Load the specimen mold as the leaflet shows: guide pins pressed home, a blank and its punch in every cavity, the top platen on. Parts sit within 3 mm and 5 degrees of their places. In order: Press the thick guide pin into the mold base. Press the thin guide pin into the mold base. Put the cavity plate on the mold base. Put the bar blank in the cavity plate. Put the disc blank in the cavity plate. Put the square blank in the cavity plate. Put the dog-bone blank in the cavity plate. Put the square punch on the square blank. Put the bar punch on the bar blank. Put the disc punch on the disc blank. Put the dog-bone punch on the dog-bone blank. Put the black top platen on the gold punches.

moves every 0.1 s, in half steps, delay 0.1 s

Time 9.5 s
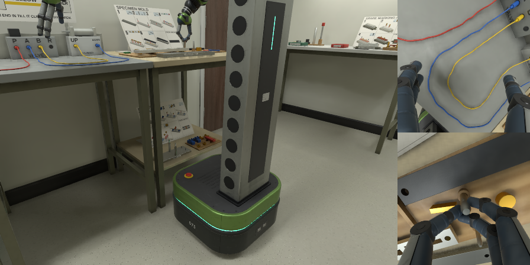C523 R476509656499600502589500545000t500491643i512514647m488496641e547435597 L364495495466590528497469595126t500575645i512426647m488426647e464437493

hold
hold
R504496499
hold
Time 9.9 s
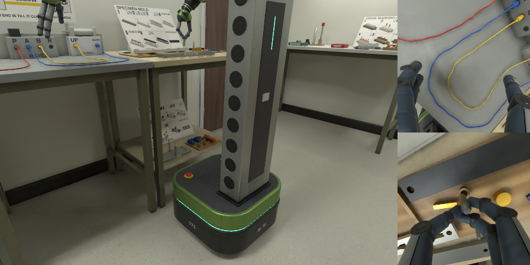C523 R476506656499600502589500545000t500491643i512514647m488496641e547435597 L364495495466590528497469595126t500575645i512426647m488426647e464437493

hold
R504478497
R509456492505498503500
R522434476517496515500i500470484
R542424454532494529500
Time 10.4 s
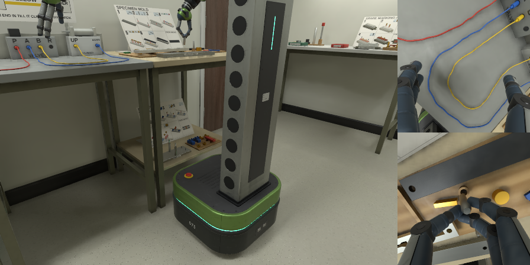C523 R477502655498600503589500546000t500491643i512514647m488496641e550437593 L364495495466590528497469595126t500575645i512426647m488426647e464437493

R564432429544490539500
R579448410548488542500
R588468401545488533500
R592482400534488520500t500521489i500470483
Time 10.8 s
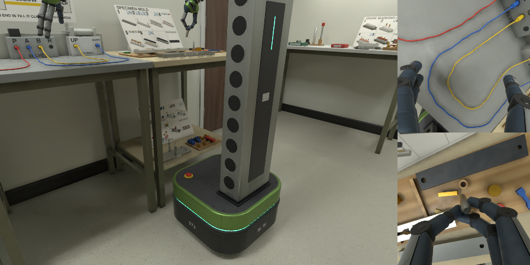C523 R486492644477594525585507552000t500491643i512514647m488496641e570439568 L365495495466590528497469595126t500575645i512426647m488426647e464437493

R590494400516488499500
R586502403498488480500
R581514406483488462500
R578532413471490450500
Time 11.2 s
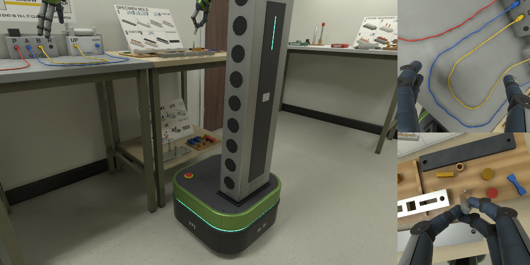C523 R500491628476592531582502558000t500491643i512514647m488496641e583435553 L365495495466590528497469595126t500575645i512426647m488426647e463437493

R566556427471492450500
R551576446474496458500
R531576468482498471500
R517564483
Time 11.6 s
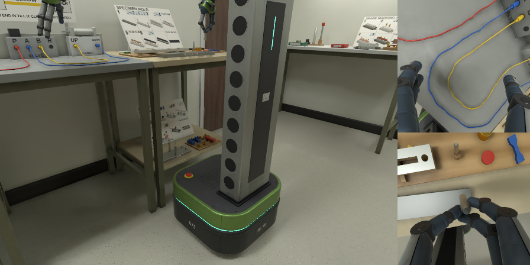C523 R511500616500599517578490562000t500494642i512507644m488496641e584435556 L364495495466590528497469595126t500575645i512426647m488426647e463437493

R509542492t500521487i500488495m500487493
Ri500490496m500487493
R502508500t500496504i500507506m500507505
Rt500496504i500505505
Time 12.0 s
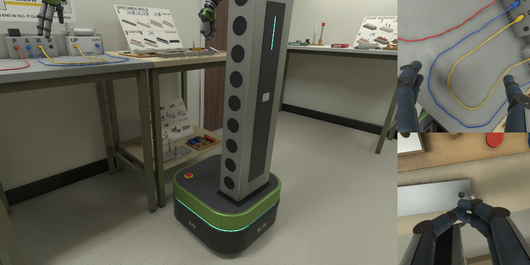C523 R512507615504599514577488562000t500496641i512500641m488497642e583436557 L364495495466590528497469595126t500575645i512426647m488426647e463437493

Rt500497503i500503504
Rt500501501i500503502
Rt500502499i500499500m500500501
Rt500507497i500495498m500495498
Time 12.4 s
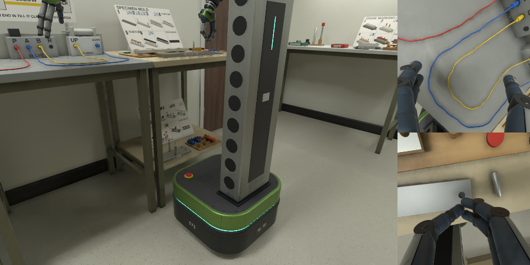C523 R512507615504599514577488562000t500493645i512504646m488503646e583436557 L364495495466590528497469595126t500575645i512426647m488426647e463437493

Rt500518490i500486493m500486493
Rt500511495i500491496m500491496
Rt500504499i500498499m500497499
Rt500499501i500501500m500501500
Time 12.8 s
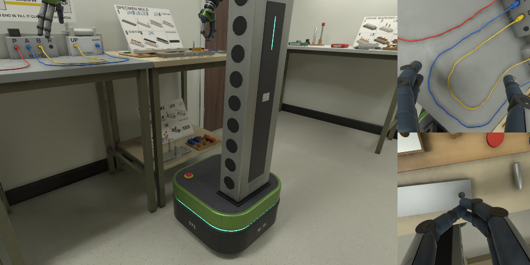C523 R512507615504599514577488562000t500497643i512502645m488501645e583436557 L364495495466590528497469595126t500575645i512426647m488426647e463437493

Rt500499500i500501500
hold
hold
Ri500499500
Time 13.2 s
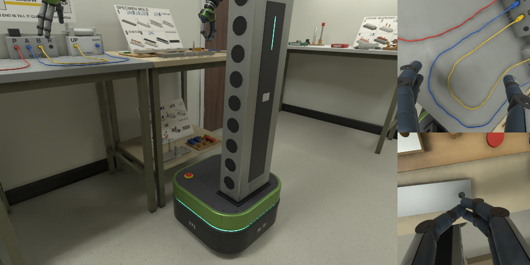C523 R512507615504599514577488562000t500495644i512504646m488503646e583436557 L364495495466590528497469595126t500575645i512426647m488426647e463437493

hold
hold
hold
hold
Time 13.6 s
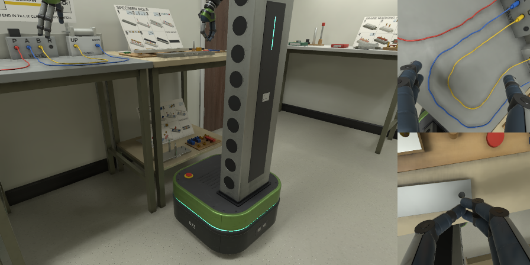C523 R512507615504599514577488562000t500494644i512503646m488503646e583436557 L364495495466590528497469595126t500575645i512426647m488426647e463437493

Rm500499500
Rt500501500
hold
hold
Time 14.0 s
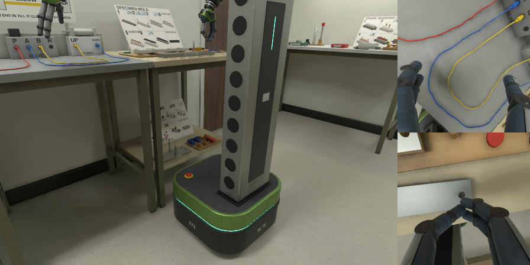C523 R512507615504599514577488562000t500494644i512503646m488503646e583436557 L364495495466590528497469595126t500575645i512426647m488426647e463437493

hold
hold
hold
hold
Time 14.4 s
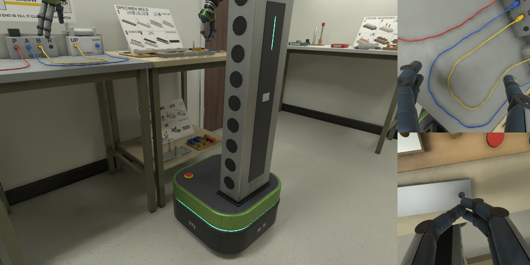C523 R512507615504599514577488562000t500495644i512504646m488503646e583436557 L364495495466590528497469595126t500575645i512426647m488426647e463437493

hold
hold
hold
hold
